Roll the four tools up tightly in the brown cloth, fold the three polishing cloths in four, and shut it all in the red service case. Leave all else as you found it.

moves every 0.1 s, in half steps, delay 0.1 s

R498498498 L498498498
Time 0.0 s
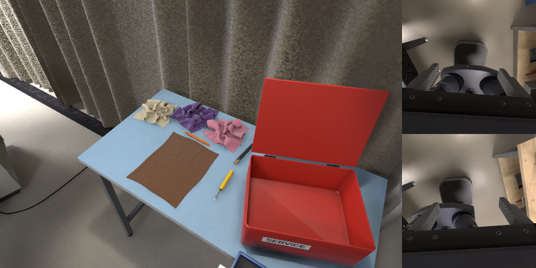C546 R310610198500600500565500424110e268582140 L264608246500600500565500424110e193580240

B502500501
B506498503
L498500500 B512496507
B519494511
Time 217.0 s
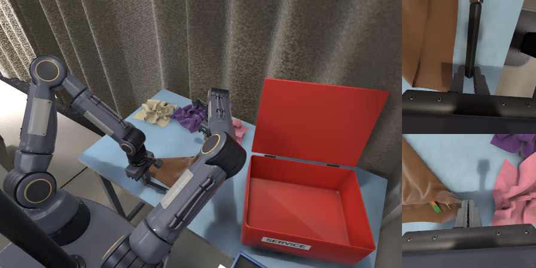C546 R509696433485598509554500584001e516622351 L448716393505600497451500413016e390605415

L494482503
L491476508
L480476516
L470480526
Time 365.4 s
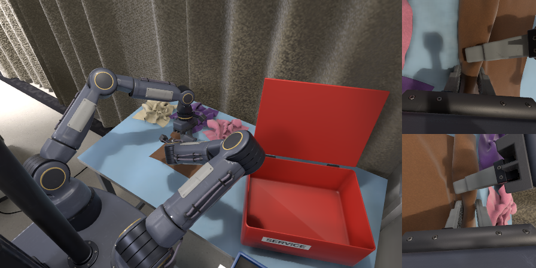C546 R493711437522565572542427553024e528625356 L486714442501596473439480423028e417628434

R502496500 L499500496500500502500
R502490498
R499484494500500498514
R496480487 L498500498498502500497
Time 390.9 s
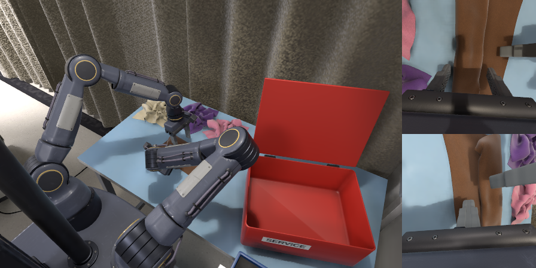C546 R479714419525577558549438562000e526626360 L482706438513599489438500422067e409609425

Le471536542
Le471540542
Le473544541
Le474546539
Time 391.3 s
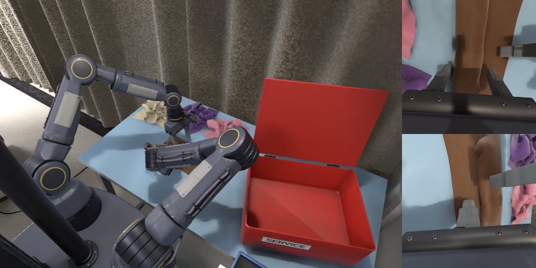C546 R479714419525577558549438562000e526626360 L482706438513599489438500422067e404616433

Le476552539
Le478556538
Le480560536
hold
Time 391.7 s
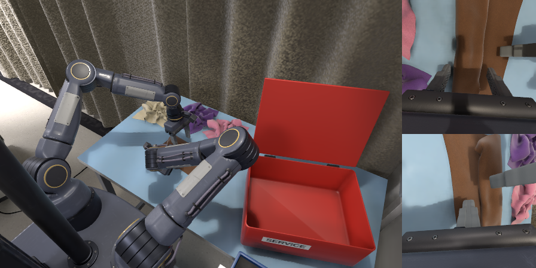C546 R479714419525577558549438562000e526626360 L482706438513599489438500422067e399627440

hold
hold
R496498499506500497500 L503500493500500500509
R492498499511500492500 L507500491502500500510
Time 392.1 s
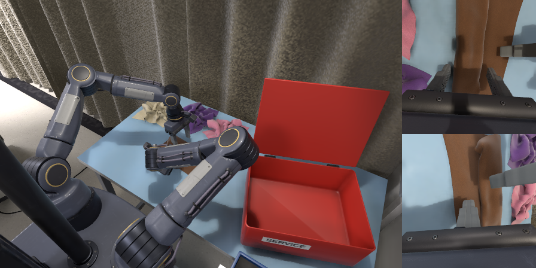C546 R479714419525577558549438561000e526627361 L482706438513599489438500422067e399629441

R490498500514500489500 L510504490e511510502
R490498500516500489500 L510508490
R494502499511500492500 L507512493500500498500
R498504498 L503514495
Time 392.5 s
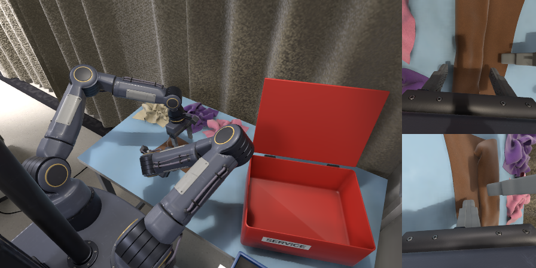C546 R477714419530569566544429555000e522629366 L484707436513599490438500422077e401630441

R500504498 L500514498
R500502500 L500510498
hold
R500500498 L498500498
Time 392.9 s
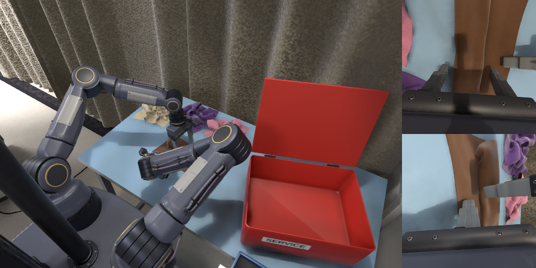C546 R477714419530569566543428554000e522630366 L485710436514598490438501422077e401631442

hold
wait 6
R500500498
R500502498
R500504498
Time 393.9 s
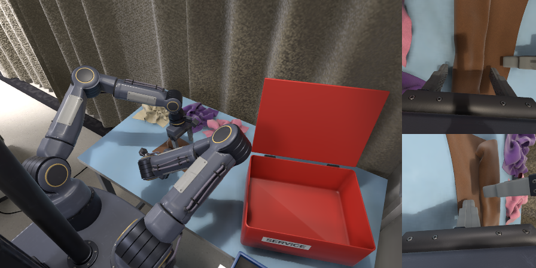C546 R477715419530569566543428554000e522630367 L485710436514598490438501422077e401631442

R500504498
R500504498
R500506498
hold
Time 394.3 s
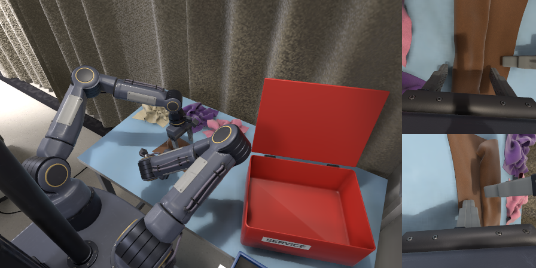C546 R477715419531568566543428554000e522631367 L484710436514598490438501422077e401631442

R500504498
hold
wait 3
L500502500
L500506500
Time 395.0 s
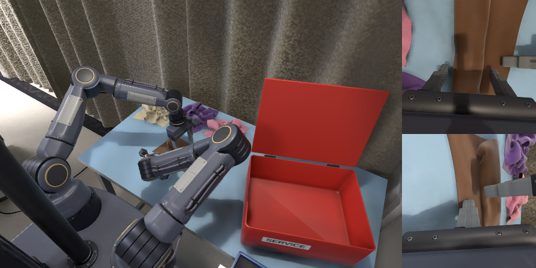C546 R477715419531568566543428554000e522631367 L485710436514598490438501422077e401631442

L500512500
L500516498
L500518498498500502500
L500518498
